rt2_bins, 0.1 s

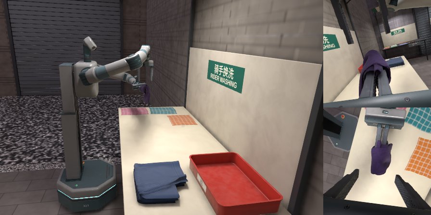R 545 -137 430, 0 0 -100, 99 17 0, 100. L 539 -101 334, 17 -99 0, -98 -17 -12, 6. Base. Camera 282 -2088 775, 20 94 -29, 98 -20 4

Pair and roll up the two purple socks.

0 128 128 128 128 128 128 55 128 128 128 134 95 127 254 128 128 128
